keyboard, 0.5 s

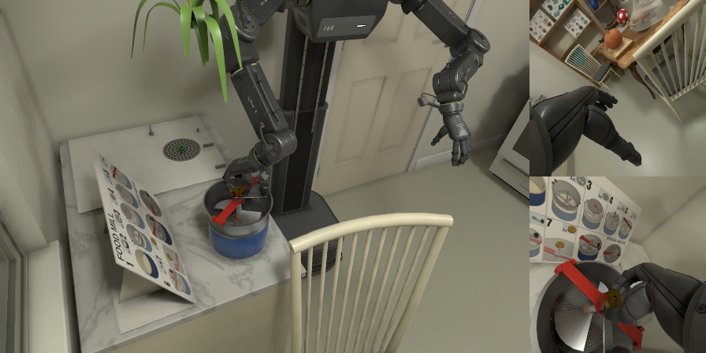R -31 700 748, 0 100 -1, -93 0 38, 30, tips 12 17 105, 21 60 105, 6 60 105, -8 33 50, -18 33 45. L 568 641 883, 0 100 0, -33 0 94, 81, tips 13 10 103, 18 -89 104, 3 -89 105, -11 -90 102, -24 -88 86. Base. Camera 898, 4 65 76, 100 -6 0

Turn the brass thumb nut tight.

R> q16 z7 thumb 0 -1 0 index -1 2 0 middle 0 2 0 ring 0 0 4 little 1 -1 3
